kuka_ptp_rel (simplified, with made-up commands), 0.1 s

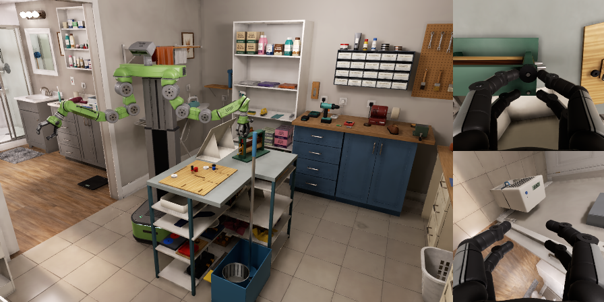R joints 38 -16 82 52 25 -87 25, 546 -553 265, 56 -43 -70, 56 -43 71, 53, tips 19 -34 146, 18 35 146, -18 35 146, -18 -34 146. L joints 101 30 36 52 105 165 156, -21 727 208, 0 0 -100, 88 -47 0, 26, tips 19 20 146, 18 -22 147, -18 -21 146, -18 21 146. Torso joints 761. Base. Camera 2126 1155 896, -91 -23 -35, -25 97 1

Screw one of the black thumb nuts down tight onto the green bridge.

R: GRIP(53.4)
L: PTP_REL {A1 0.00, A2 0.03, A3 -0.05, A4 0.02, A5 0.00, A6 0.01, A7 -0.01}
L: GRIP(10.6)
L: SET_index({index_x 0.0, index_y 6.7, index_z -0.8})
L: SET_middle({middle_x 0.0, middle_y 2.5, middle_z -1.0})
L: SET_ring({ring_x 0.0, ring_y -1.4, ring_z -1.0})
